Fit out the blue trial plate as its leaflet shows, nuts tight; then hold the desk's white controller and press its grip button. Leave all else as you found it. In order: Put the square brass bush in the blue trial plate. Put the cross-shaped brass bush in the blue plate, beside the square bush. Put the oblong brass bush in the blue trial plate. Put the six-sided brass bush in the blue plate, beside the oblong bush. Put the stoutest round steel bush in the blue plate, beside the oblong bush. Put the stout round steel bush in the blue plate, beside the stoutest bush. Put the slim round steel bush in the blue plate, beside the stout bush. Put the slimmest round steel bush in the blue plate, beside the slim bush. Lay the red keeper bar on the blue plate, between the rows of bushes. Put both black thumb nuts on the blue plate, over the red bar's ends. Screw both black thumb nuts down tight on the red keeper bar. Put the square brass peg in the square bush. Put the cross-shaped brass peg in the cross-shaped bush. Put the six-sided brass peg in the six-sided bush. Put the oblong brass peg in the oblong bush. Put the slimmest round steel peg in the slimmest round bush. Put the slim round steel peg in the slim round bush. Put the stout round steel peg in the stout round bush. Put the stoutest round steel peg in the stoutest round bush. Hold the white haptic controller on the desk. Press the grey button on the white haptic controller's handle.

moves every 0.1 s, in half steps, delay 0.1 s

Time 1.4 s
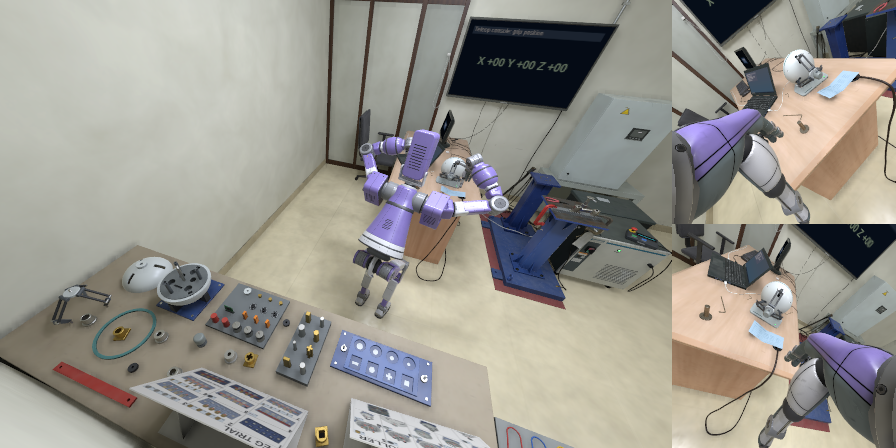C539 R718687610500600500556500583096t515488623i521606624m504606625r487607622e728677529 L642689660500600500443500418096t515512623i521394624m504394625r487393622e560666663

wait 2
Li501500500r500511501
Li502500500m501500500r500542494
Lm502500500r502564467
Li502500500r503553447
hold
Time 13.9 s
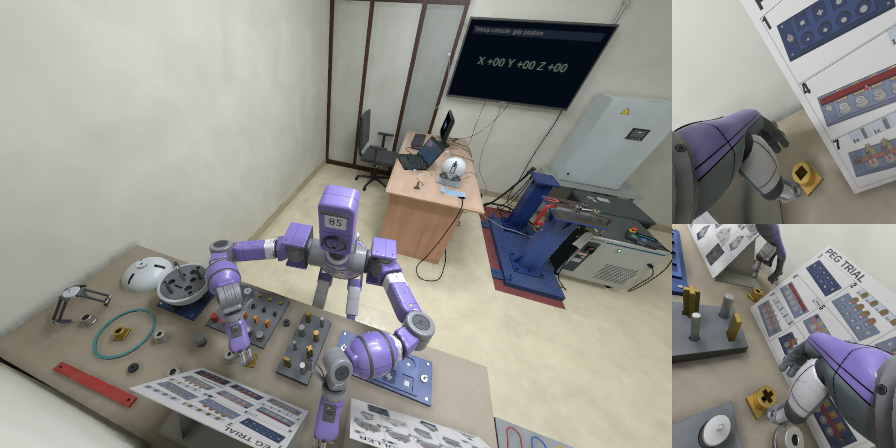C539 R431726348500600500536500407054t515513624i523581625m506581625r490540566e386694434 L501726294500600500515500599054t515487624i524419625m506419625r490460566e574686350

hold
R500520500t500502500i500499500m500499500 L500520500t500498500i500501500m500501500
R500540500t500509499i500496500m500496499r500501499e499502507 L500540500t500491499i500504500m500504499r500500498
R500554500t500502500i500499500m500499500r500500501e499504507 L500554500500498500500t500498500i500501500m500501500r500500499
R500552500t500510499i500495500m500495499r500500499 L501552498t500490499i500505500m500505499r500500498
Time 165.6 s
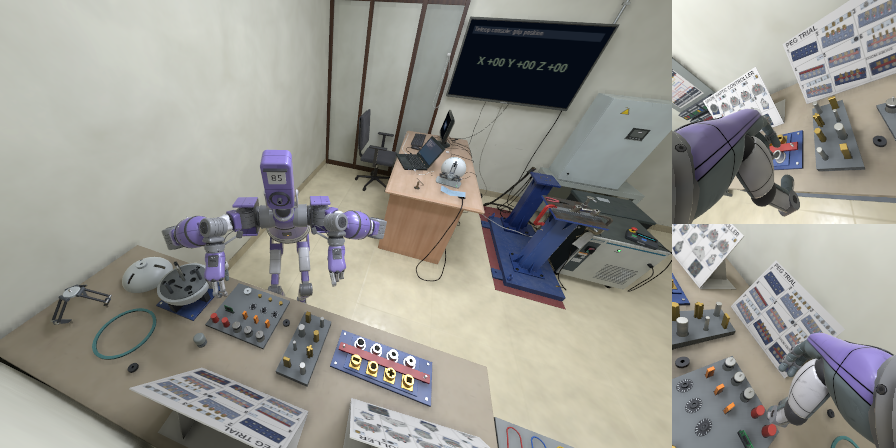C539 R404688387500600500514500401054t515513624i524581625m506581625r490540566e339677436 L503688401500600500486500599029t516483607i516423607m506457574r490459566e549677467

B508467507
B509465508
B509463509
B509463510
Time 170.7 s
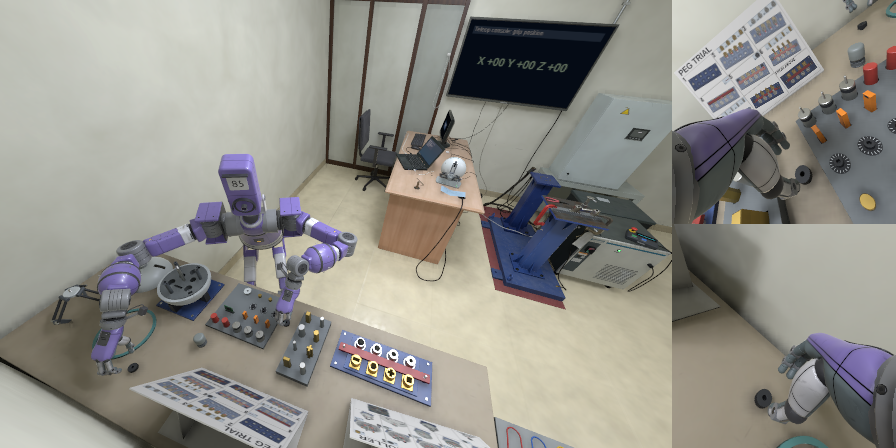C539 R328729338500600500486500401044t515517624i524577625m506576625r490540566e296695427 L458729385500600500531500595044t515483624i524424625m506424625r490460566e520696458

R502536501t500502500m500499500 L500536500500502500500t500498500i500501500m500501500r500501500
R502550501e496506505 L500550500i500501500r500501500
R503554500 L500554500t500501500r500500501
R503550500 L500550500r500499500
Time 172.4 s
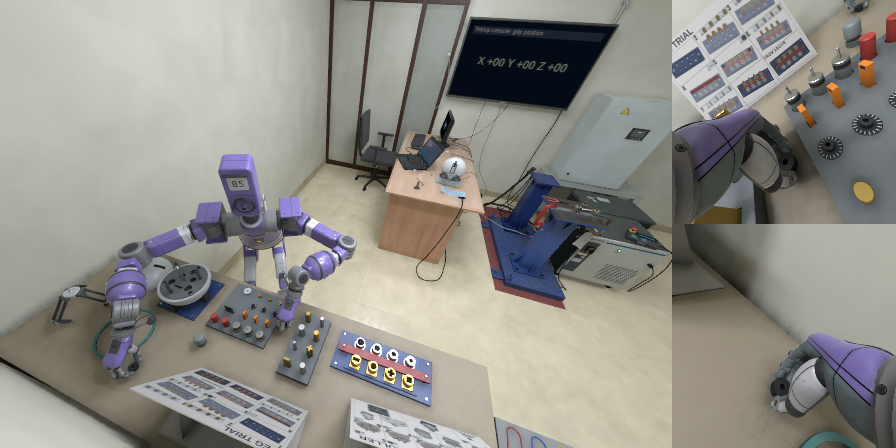C539 R329744338500600500485500401024t515526624i524565625m506565625r490540565e295698428 L459744385500600500532500595023t516471624i524433625m506433625r490459564e520703460

Ri498489497m500490497r500500497 Li498512497m499510497r500500497
Rr500500497
Lt501482495r500500497
Rr500500497 Lr500500497
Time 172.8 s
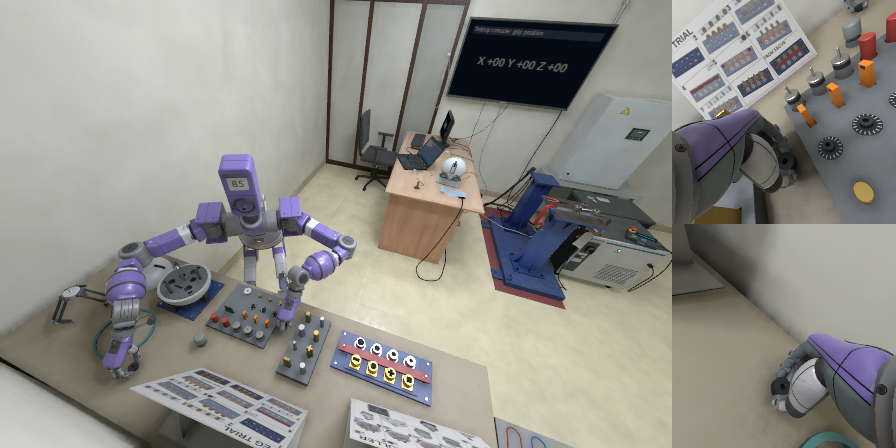C539 R329744338500600500485500401022t515528624i524565625m507564625r490540561e295698428 L459744385500600500532500595022t515471624i523434625m506435625r490459561e520703460

R500498500 L500498500
R500480500 L500480500t502481494i499510497m500508497r500499497e501484498
R502458501r500501498 L500460500
R505442504 L502444501500498500500
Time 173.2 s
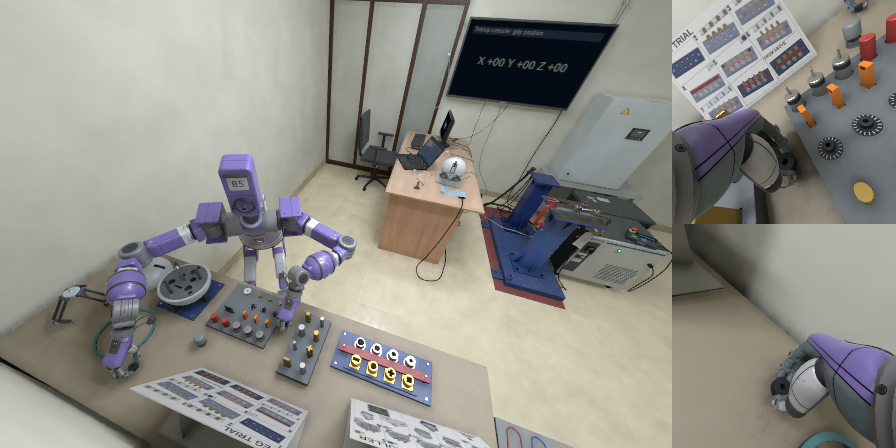C539 R329742338500600500485500401022t515527624i524564625m507564625r490541559e295697428 L458741385500600500532500595022t515471624i524434625m506435625r490459557e520701460

R512436507502498501500 L505436504500496500500r500499499
R530434520502494501500r500501499 L513424503500488500500
R548432532500488500500 L523414506500478500500
R564430542500486500500 L532404508500470500500
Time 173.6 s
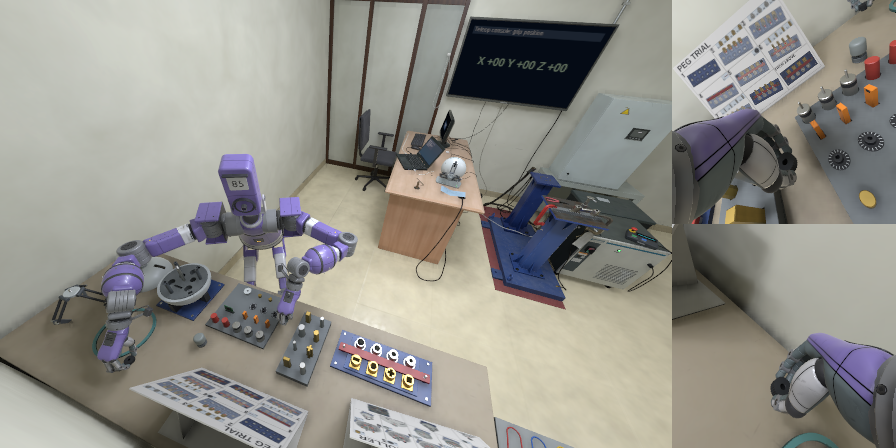C539 R333729341500600500488500401022t515527624i524564625m507564625r490542557e296694428 L460728385500600500526500596022t515471624i524434625m506435625r490458556e521695459

R573432547500486500500r500501499 L537398512500468500500e500450503
R578430549500484500500 L539394512500464500500e499448502
R577432551500484500500e514472486 L539396512500464500500e497446497
R574432551503484500500 L537404512500466500500
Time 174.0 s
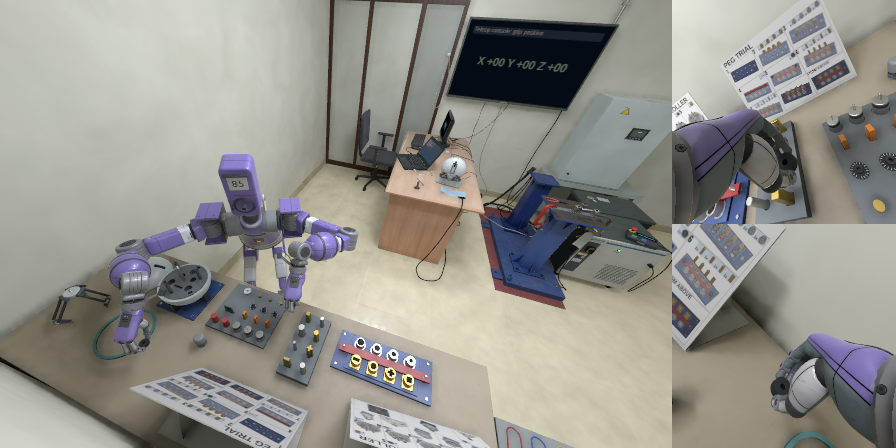C539 R350713351500600499500499400022t515527624i524564625m507564625r490543556e298690425 L469704388500600500500500600022t515471624i524434625m506435625r490458556e521685460

R577432551503484500500 L534410510500470500500
R577432551501484498500 L528428507501476498500
R576432550500484500500 L520450504501482498500
R570436547500484500500 L510474503500490500500
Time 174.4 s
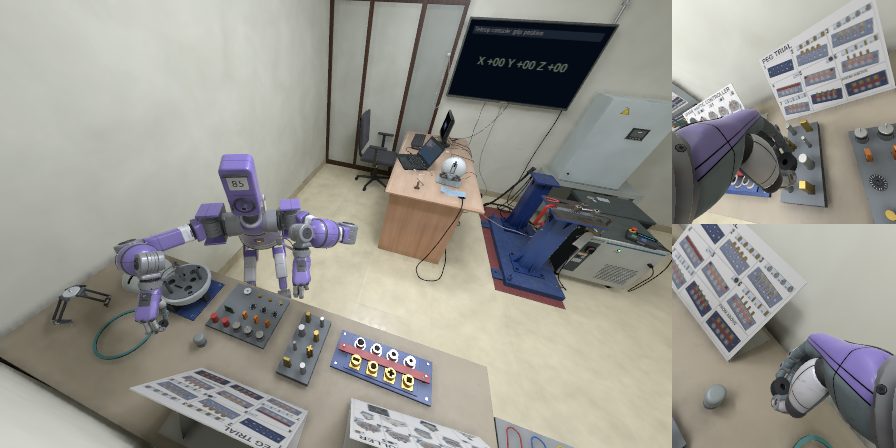C539 R363701361500600500509500400022t515527624i524564625m507564625r490543556e303684420 L474690390500600500483500599022t515471624i524434625m506435625r490458556e519678459

R565440544502486501500e536464475 L504490501500496500500
R552452535503490500500e532468480
R539466525501492498500e522472489
R521484512e509490495
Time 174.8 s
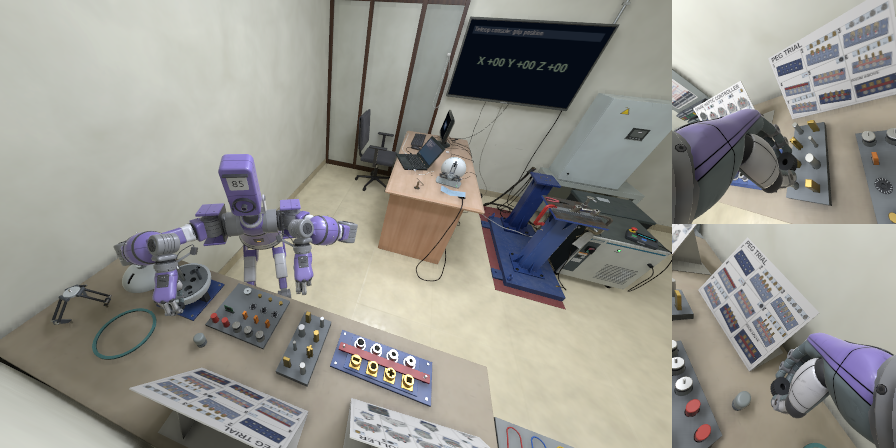C539 R375690369499600500518500402022t515527624i524564625m507564625r490543556e310678416 L475688390500600500480500598022t515471624i524434625m506435625r490458556e518677459

R506492505500498500500
hold
hold
hold
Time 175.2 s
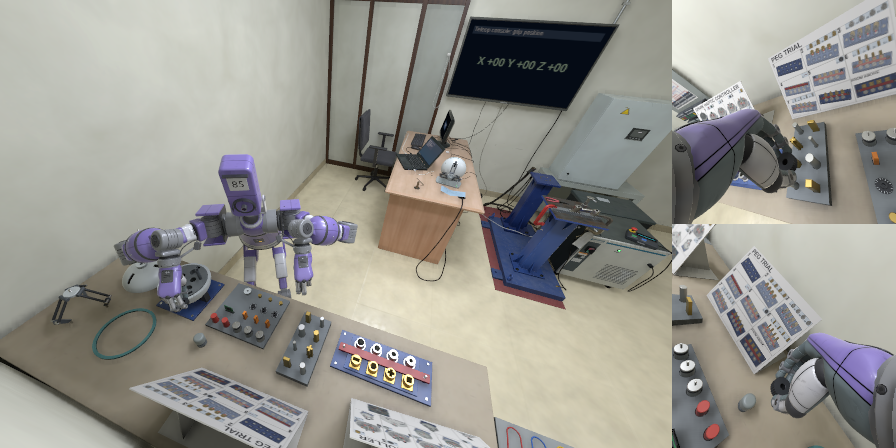C539 R377688370500600500520500402022t515527624i524564625m507564625r490543556e310677415 L475688390500600500480500598022t515471624i524434625m506435625r490458556e518677459

B500501500
B500503499
B501504498
B501506498
L500500500 B501508497
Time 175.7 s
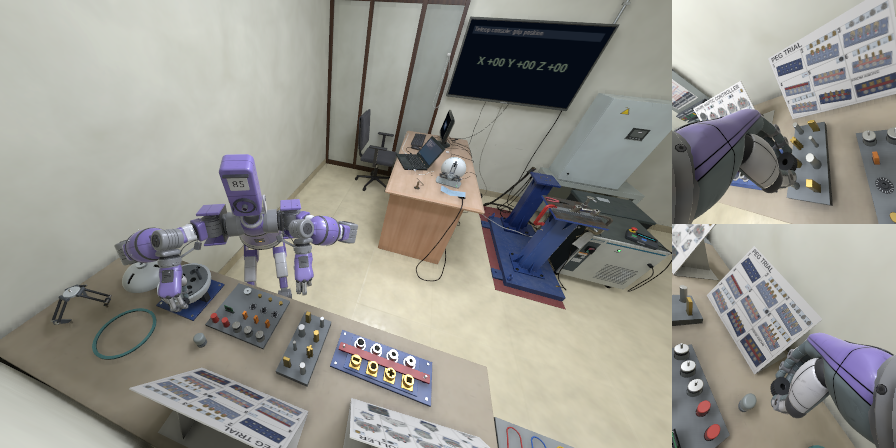C539 R378688370500600500519500402022t515527624i524564625m507564625r490543556e312677416 L476688390500600500481500598022t515471624i524434625m506435625r490458556e520678458

B501510496
R502500501 B502512495
B502514495
B502516495
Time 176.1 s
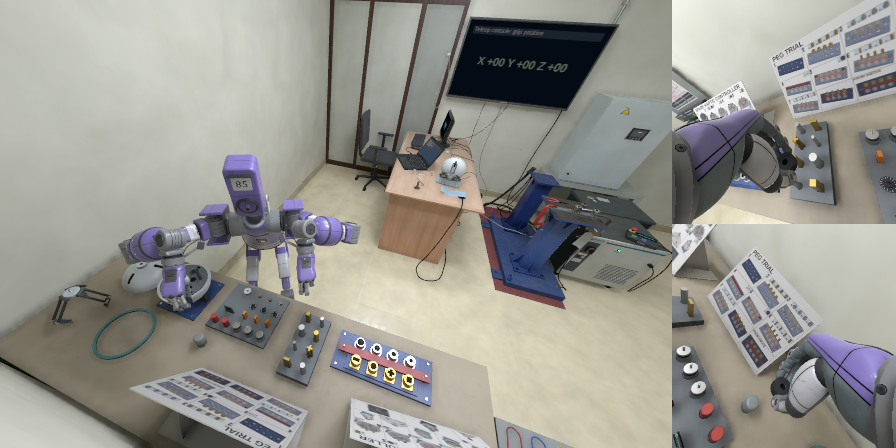C539 R380688371500600500518500402022t515527624i524564625m507564625r490543556e315677417 L479688389500600500482500598022t515471624i524434625m506435625r490458556e524677457

B502518494
B503519493
B503521492
B503522492
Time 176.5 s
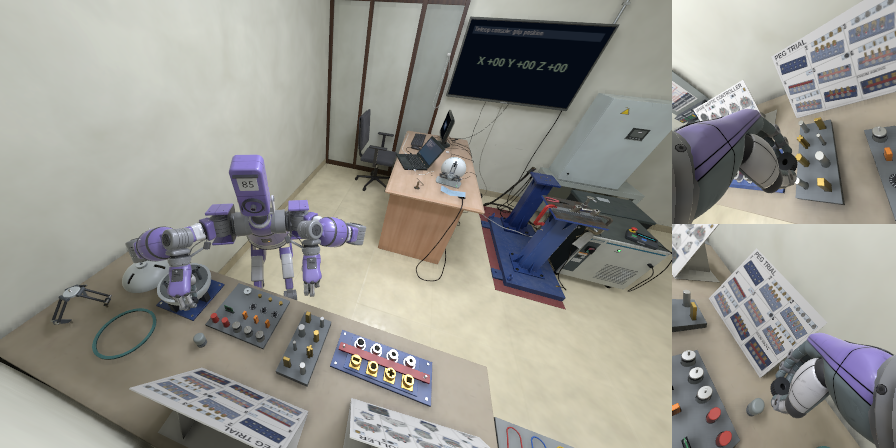C539 R386688372500600500516500401022t515527624i524564625m507564625r490543556e321677420 L484688388500600500484500599022t515471624i524434625m506435625r490458556e531677455

B503524491
B504526490
B504527490
B504529490
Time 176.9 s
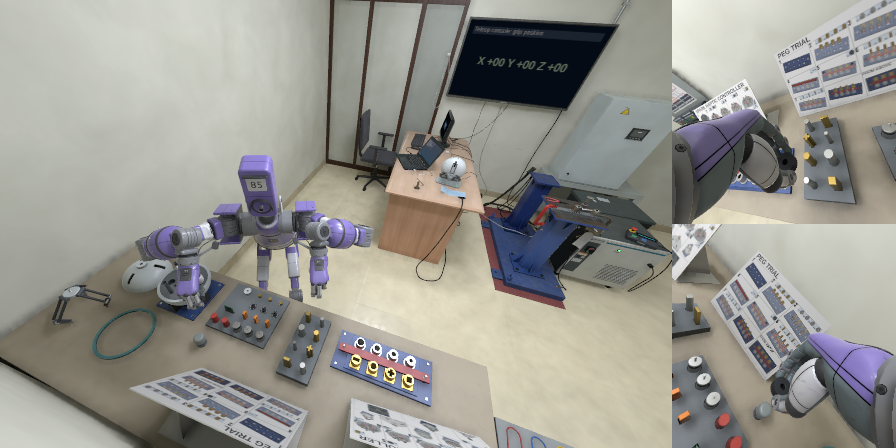C539 R392688373500600500514500401022t515527624i524564625m507564625r490543556e329677422 L491688387500600500486500599022t515471624i524434625m506435625r490458556e540677452

Rt503520494i499490497m499490496 B504530489
B504532488
B505533488
B505534488
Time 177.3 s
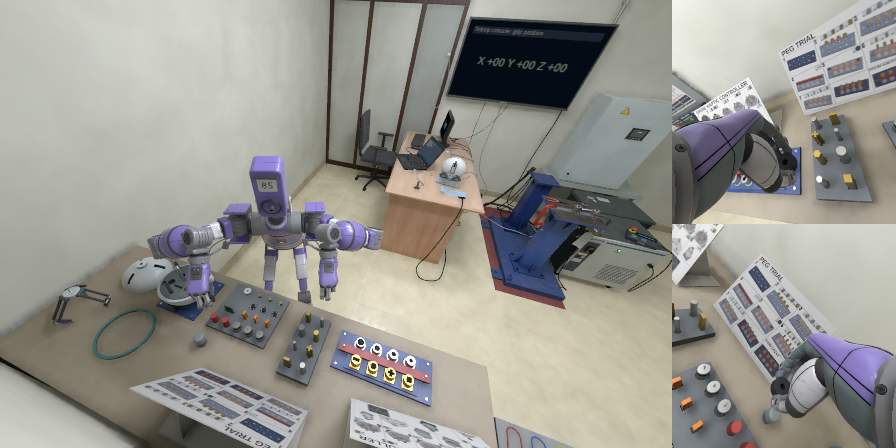C539 R400688374500600500511500401022t516527624i524564625m506564625r490543556e339677425 L500688385500600500489500599022t515471624i524434625m506435625r490458556e551677448

B505535487
B505537486
B505537486
B506539486
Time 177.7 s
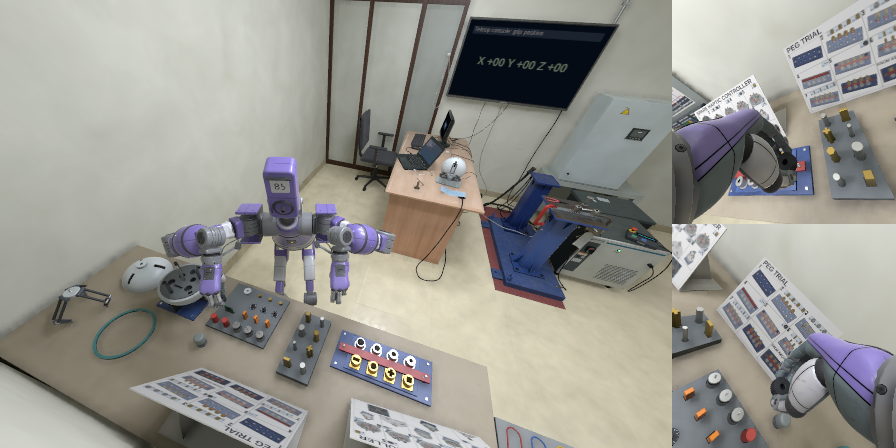C539 R410688375500600500507500400022t516527624i524564625m506564625r490543556e351677429 L509688382500600500493500600022t515471624i524434625m506435625r490458556e563677444

B506539486
B506540486
B506541485
B506542484
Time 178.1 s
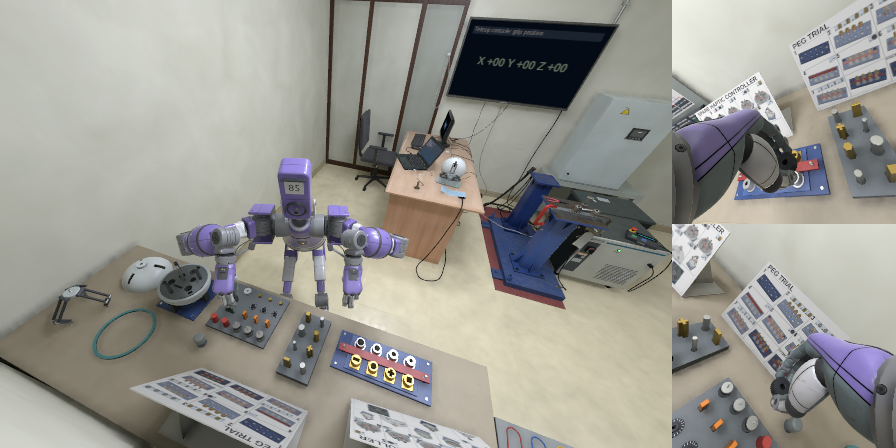C539 R421688375500600500503500400022t516527624i524564625m506564625r490543556e364677431 L521688378500600500497500600022t515471624i524434625m506435625r490458556e577677438

B506542484
Lt501481494r500499500 B506542484
B506543484
B506543485
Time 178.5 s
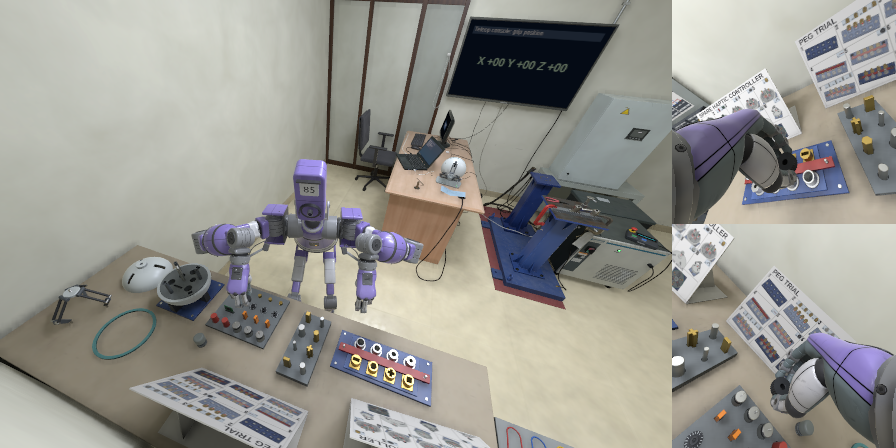C539 R433688375500600500498500400022t516527624i524564625m506564625r490543556e378677434 L533688373500600500502500600022t515471624i524434625m506435625r490457556e590677431

B506544484
Lt501483495i498509498m501506498 B506544484
Lt501487496i499507498m501505498 B506543484
B507543484
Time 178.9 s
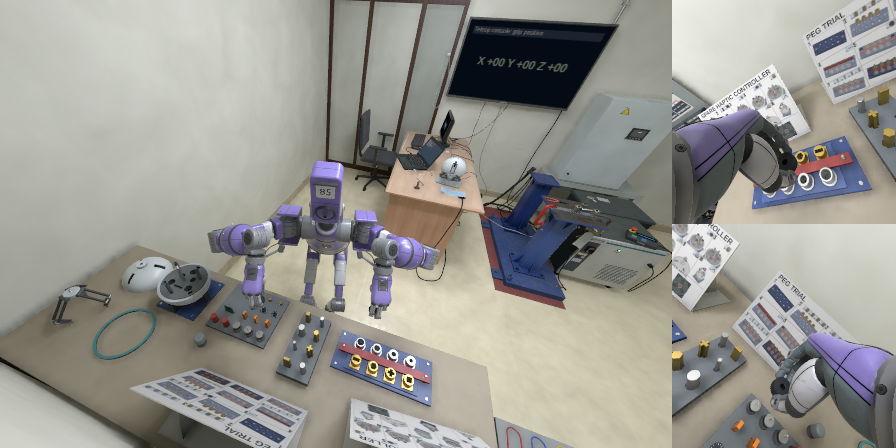C539 R444688375500600500494500400022t516527624i524564625m506564625r490543556e393677436 L544688369500600500506500600022t515471624i523434625m506434625r490457556e605677423

B507543484
B506543484
B506543485
B506542485
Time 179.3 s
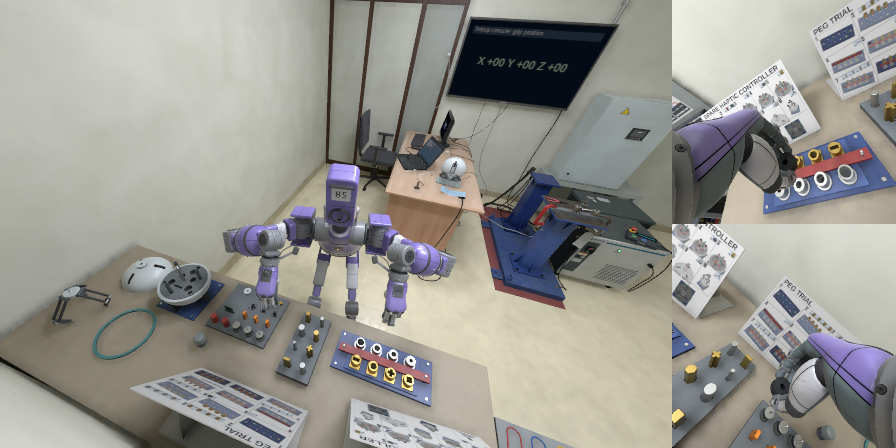C539 R456688374500600500489500401022t516527624i524564625m506564625r490543556e407677437 L555688363500600500511500599022t514472624i524434625m507434625r490457556e619677415

B506542485
B506541484
B506541485
B506541485
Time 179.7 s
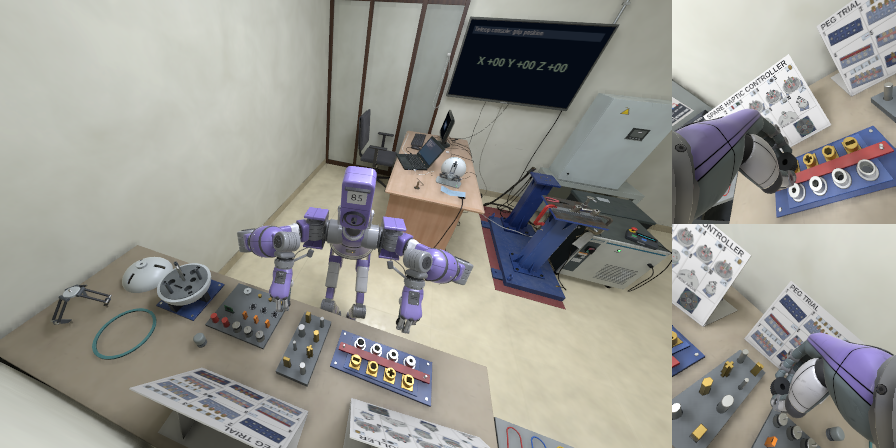C539 R467688372500600500485500401022t516527624i524564625m506564625r490543556e421677438 L566688357500600500515500599022t514472624i524434625m507434625r490457556e632677406

Rt501520494m500491497 B505539486
B505538486
B506538486
B506536487
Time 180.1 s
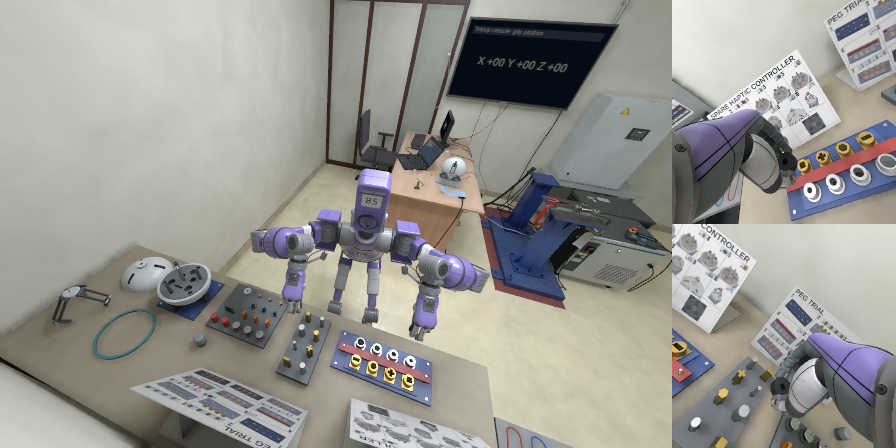C539 R477688371500600500481500402022t515528624i524564625m506564625r490543556e434677438 L576688352500600500519500598022t514472624i524434625m507434625r490457556e643677398

B505536487
B504534487
Lt502487496 B504533488
B505532488
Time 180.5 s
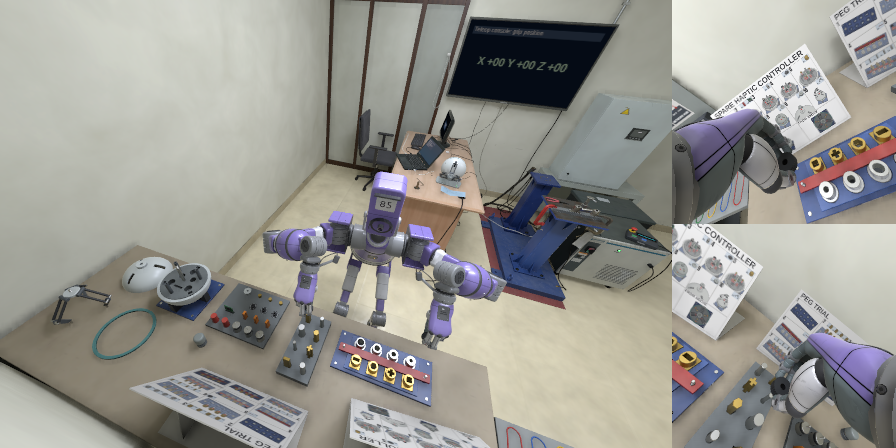C539 R488688369500600500477500403022t515528624i524564625m506564625r490543556e446677438 L585688346500600500523500597022t515472624i524434625m507434625r490457556e653677390

B505531489
B504529489
R500500500 B504528490
B504526490
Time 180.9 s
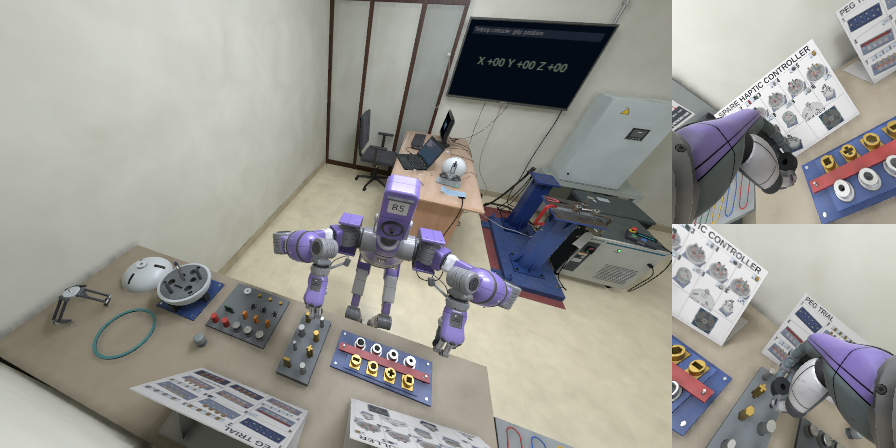C539 R495688366500600500474500403022t515528624i524564625m506564625r490543556e456677437 L592688340500600500526500597022t515472624i524434625m507434625r490457556e661677383

B504525491
B503523492
B503521492
B502519493
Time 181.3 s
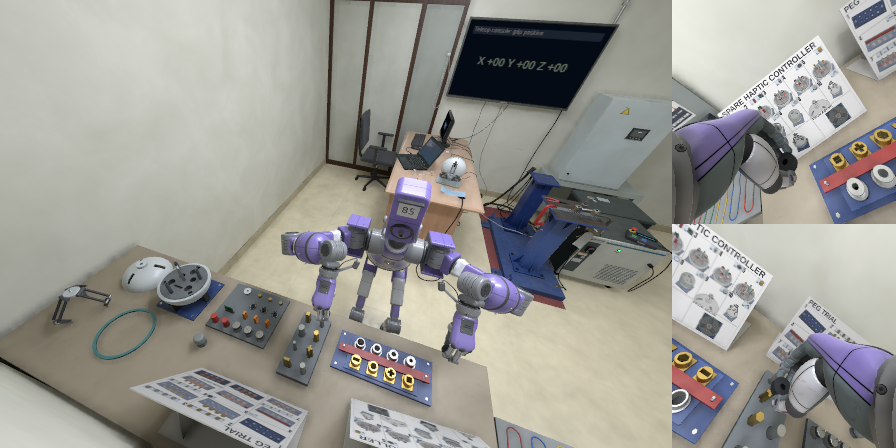C539 R501688364500600500472500404022t515528624i524564625m506564625r490543556e464677436 L597688337500600500528500596022t515472624i524434625m507434625r490457556e668677377

B502518493
B502516494
B502514495
Lt503487497m499505498 B502512496
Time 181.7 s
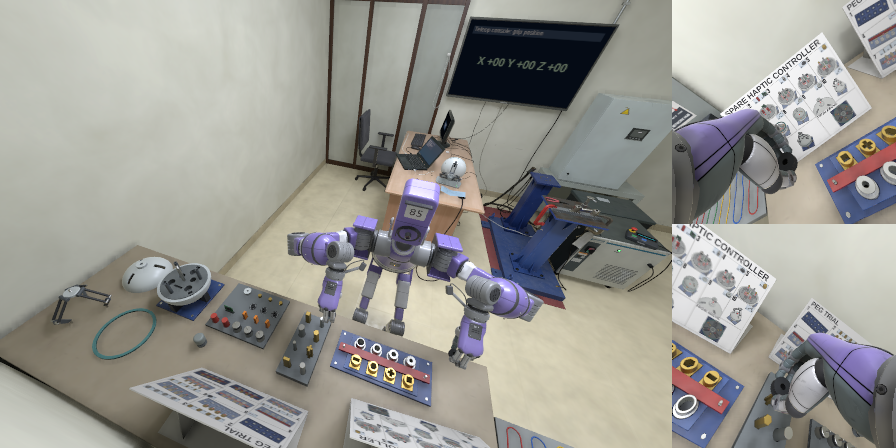C539 R506688363500600500470500405022t515528624i524564625m506564625r490543556e469677435 L601688334500600500530500595022t515472624i524434625m507434625r490457556e672678373

B501510496
B501508497
B501507498
B501505498
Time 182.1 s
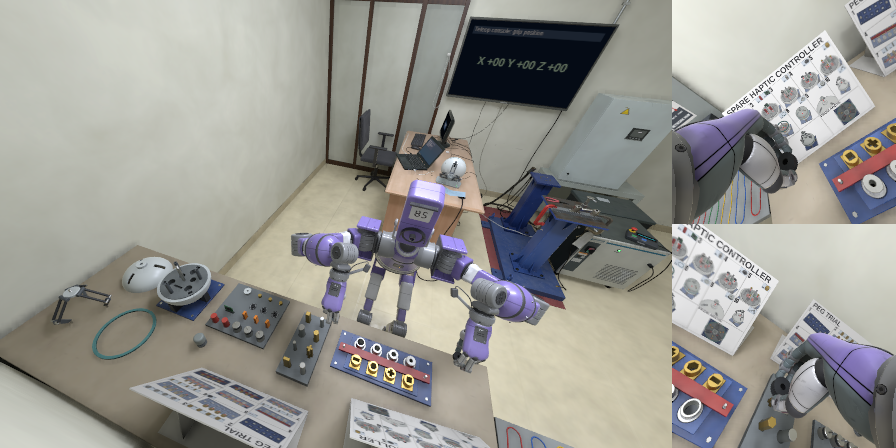C539 R508688363500600500469500405022t515528624i524564625m506564625r490543556e472677435 L603688332500600500531500595022t516472624i524434625m506435624r490457556e675678370

hold
Lt501486496i498509498
Lt501485496m500506499
hold
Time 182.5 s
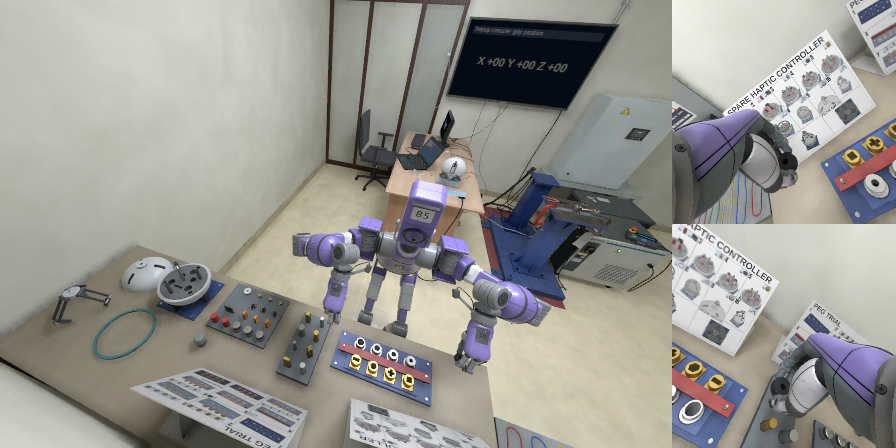C539 R508688362500600500469500405022t515528624i524564625m506564625r490543556e473677435 L603688332500600500531500595022t516472624i523434625m506435624r490457556e675678370

Lm500506498
Lt500484495
hold
hold
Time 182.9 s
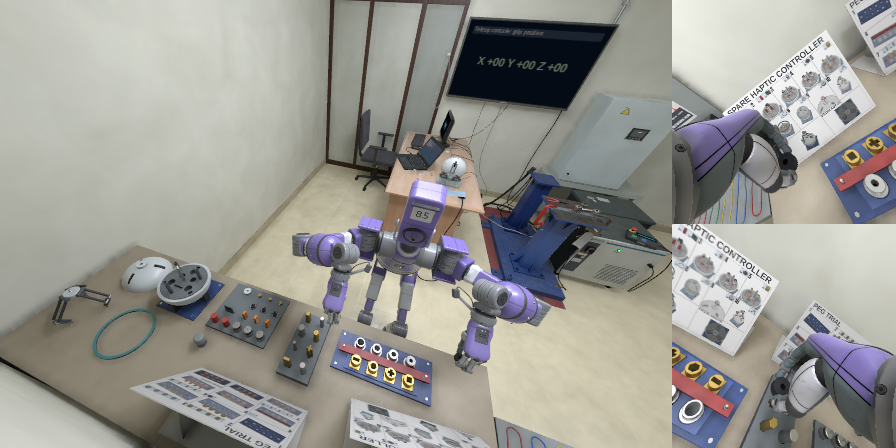C539 R508688362500600500469500405022t515528624i524564625m506564625r490543556e473677435 L603688331500600500531500595022t516471624i523434625m506435625r490457556e675678370

R503506500500492500500t503520494m499490496 L497506500500492500500
R504512498500482500500 L496514502500482500500
R506520499500472500500 L492522504500472500500
R508524499500466500500 L489526504500466500500
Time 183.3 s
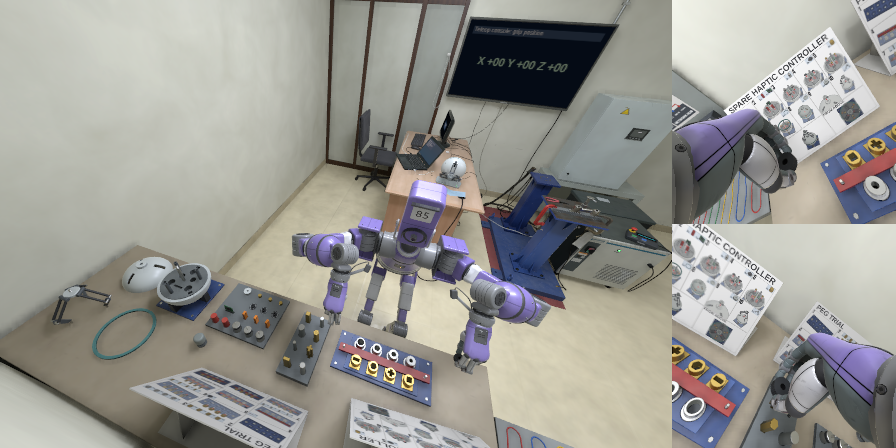C539 R509690362500600500476500403022t516528624i524564625m505564625r490543556e472679436 L603690332500600500523500597022t515471624i523434625m506434625r490457556e674678369

R510528498500462500500 L489530504500462500500e479482493
R510528498500460500500 L489530504500460500500i499510497m500507497e478476495
R510528498500460500500 L488530505500458500500t502482495i499511497m500508497e480472496
R510528498498460499500 L488532505500458500500t502481494e471480491
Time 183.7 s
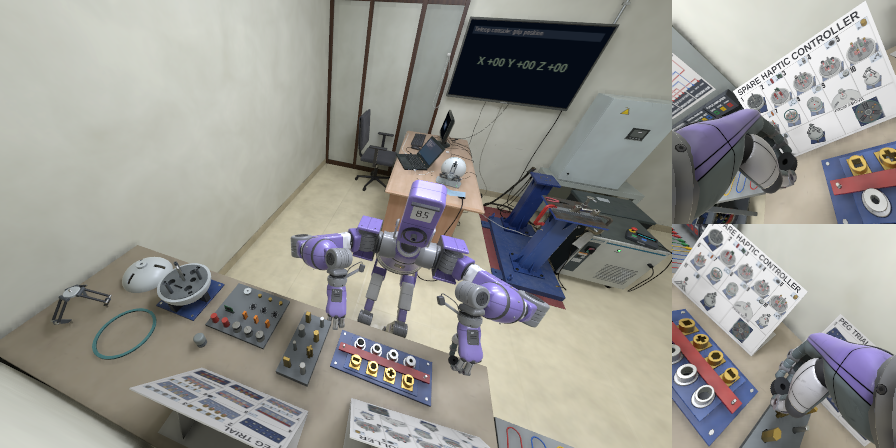C539 R511695362499600500504500400022t516528624i524564625m505564625r490543556e470684439 L601696333499600500496500600022t515471624i523434625m506434625r490457556e669674368

R510528498498460499500 L487530503500460500500e470476493
R510530498501460498500 L489532504501460498500e467474493
R510528498501460498500 L489530504500460500500e465472495
R510528498500460500500 L489532504500458500500e464476493
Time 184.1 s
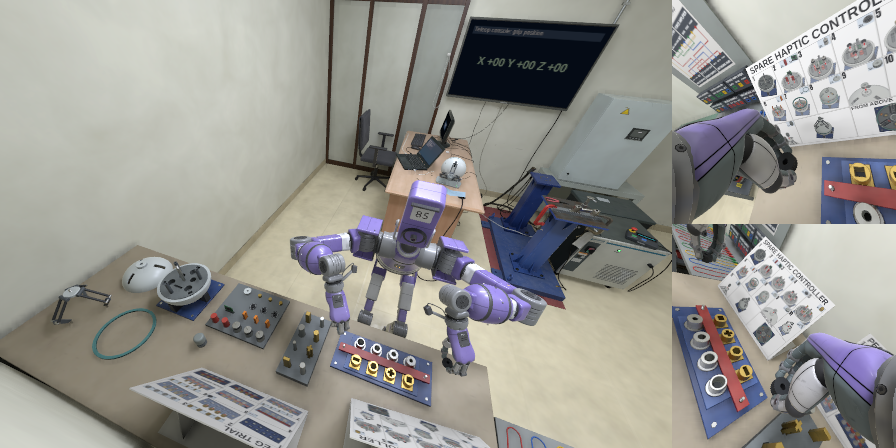C539 R513701361500600500532500405022t516528624i524564625m505564625r490543556e470688439 L598702333500600500468500595022t515471624i524434625m506434625r490457556e663669366

R510530498500460500500 L486532504500458500500e458476494
R510528498500460500500 L486532504500460500500e458478494
R511530499500458500500 L489532504500460500500e457478495
R511528499500460500500 L489530504500460500500e457482495
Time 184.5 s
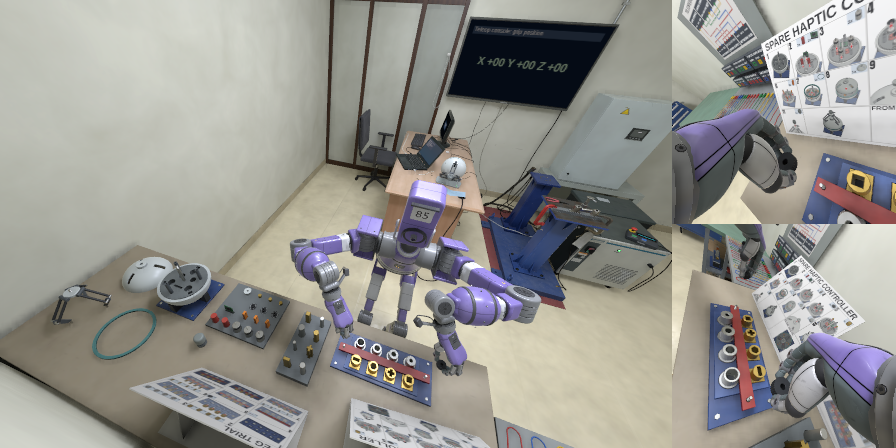C539 R515707361499600500557500418022t516528624i524564625m505564625r490543556e470691438 L596709334500600500442500581022t515471624i524434625m506434625r490457556e655664365

R510530498501460498500 L489530504500458500500e453480497
R510528498501460498500t501520494i498489497 L489532504501460498500e454488496
R510528498500460500500 L489536504501460498500e456490497
R510528498500460500500 L489542504500464500500e460498495
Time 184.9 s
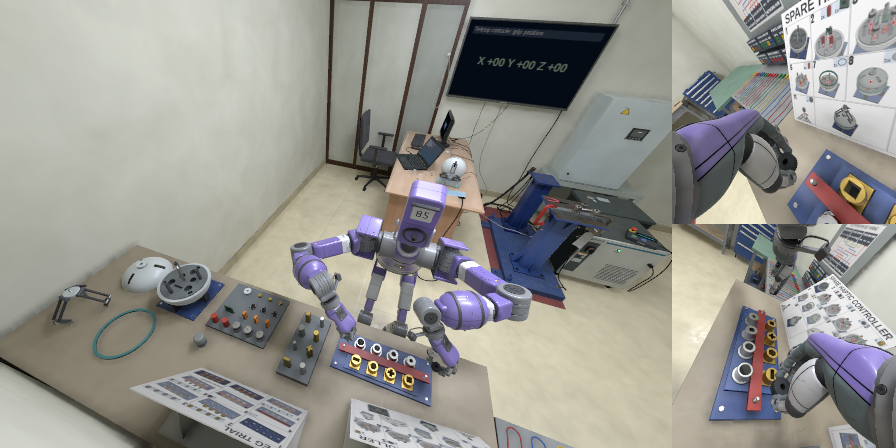C539 R517713361500600500578500438022t516528624i524564625m505564625r490543556e471695435 L594716335500600500421500561022t515471624i524434625m506434625r490457556e645662365

R510534498500460500500 L492548504500476500500e474506494
R510540498500464500500 L496554502500488500500e485518490
R507548498500476500500 L500552500
R503552500500488500500 L500542500
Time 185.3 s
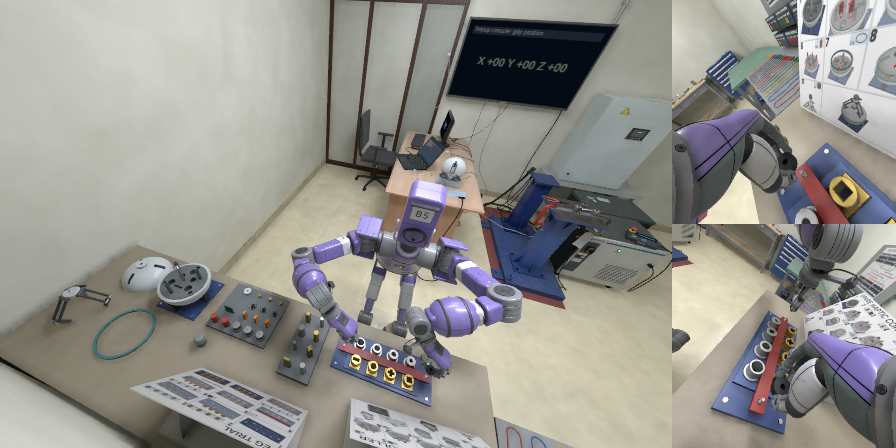C539 R519722360500600500592500462022t515528624i524564626m505564625r490543556e473699431 L592727335500600500412500548022t515471624i524434625m506434625r490457556e641664363

R500550500 L500524500
R500540500 L500508500
R500524500
hold
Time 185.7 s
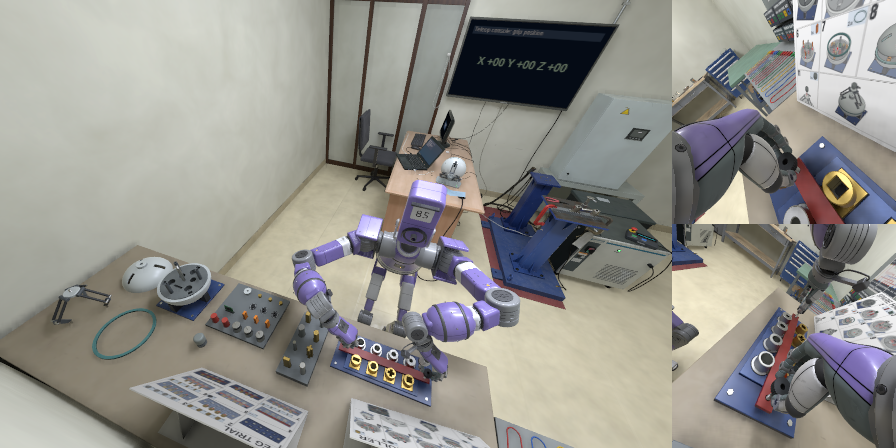C539 R519730360500600500593500463022t515528624i524564626m505564625r490543556e473703432 L592730335500600500412500548022t515471624i524434625m506434625r490457556e641666362

hold
hold
R498506499 L498506499
R497510497 L498514499500498500500
R497512497 L498518499
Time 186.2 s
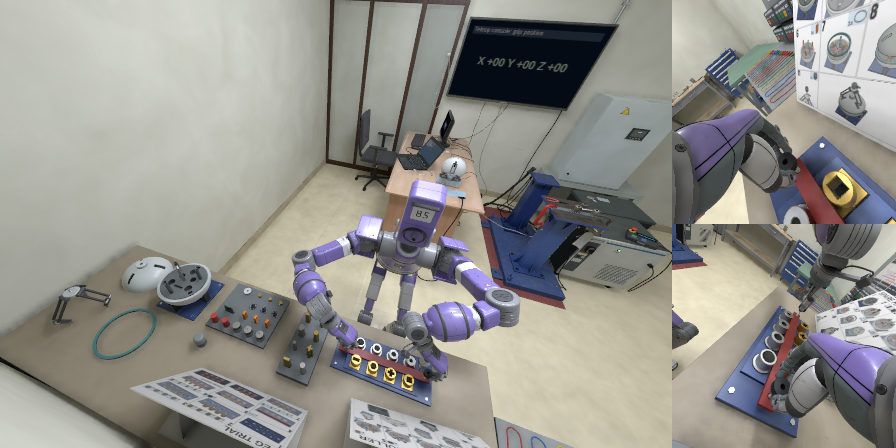C539 R519731360500600500593500463022t515528624i524564626m505564625r490543556e473703432 L592731335500600500412500548022t515471624i524434625m506434625r490457556e641667362

R498510499 L500514500
R500510500 L500508500
R500510500
hold
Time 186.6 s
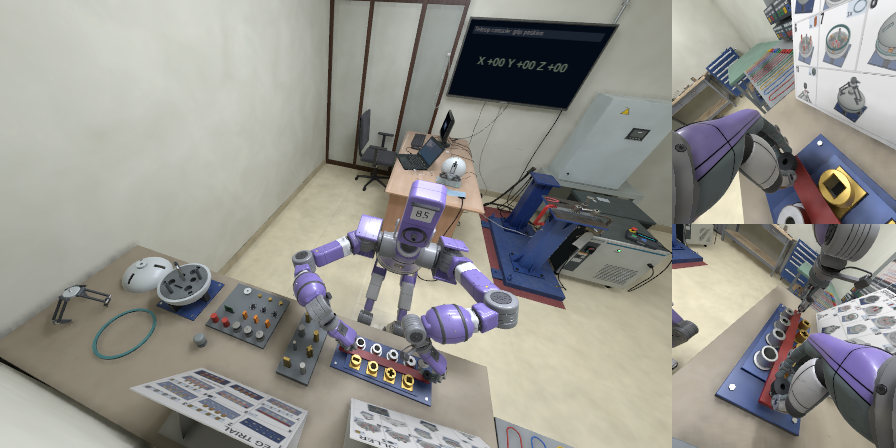C539 R519733360500600500593500463022t515528624i524564626m505564625r490543556e473704432 L592733335500600500412500547022t515471624i524434625m506434625r490457556e641668361

hold
R500500500
hold
hold
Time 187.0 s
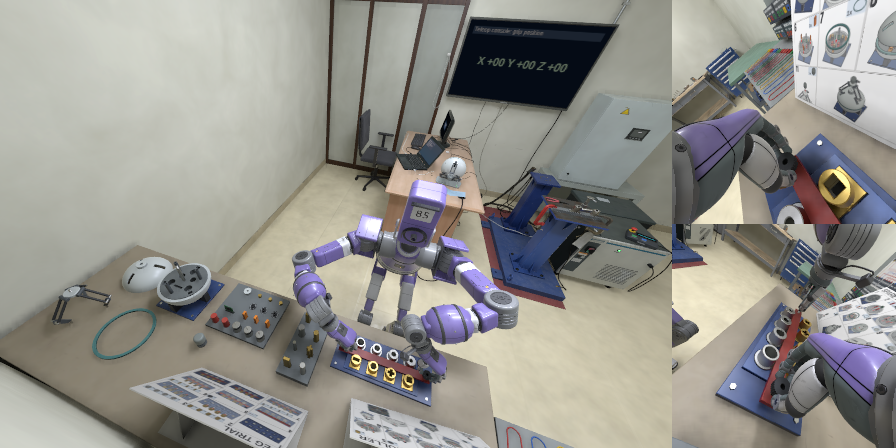C539 R519733360500600500593500463022t515528624i524564626m505564625r490543556e473704432 L592733335500600500412500547022t515471624i524434625m506434625r490457556e641668361

R500504500 L499504502
R500508500t500519494m501491496 L499508502
R500510500 L500510500
R500508500500506500500 L500508500500508500500
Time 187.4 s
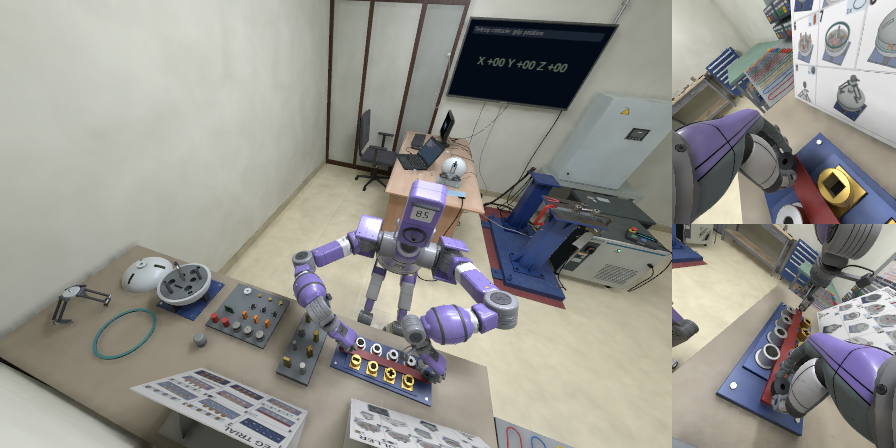C539 R519735360500600500593500463022t515527624i524564626m506564625r490543556e473705433 L592734335500600500412500547022t515471624i524434625m506434625r490457556e640669361

R499506502500546500500 L500506500500546500500e529492506
R497502500499588502500e474484556 L498502499500588500500
R497502500499610502500 L497502500500610500500
R498502499500610500500t503519494 L497502500502612501500
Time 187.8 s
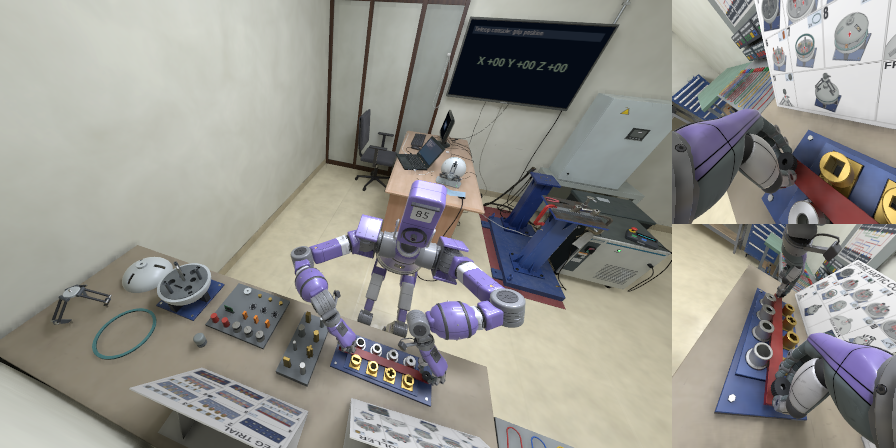C539 R519735360499600500565501424022t513528624i524564625m507565625r490543556e470703441 L592735335500600500445500583022t515471624i524434625m506434625r490457556e650667363

R498502499500612500500 L497502500502612501500e610530524
R500502500500614500500 L497502500502614501500
R500502500498616499500 L497502500502614501500
R498502499498616499500t504519494m499490496 L497502500500616503500e589528543
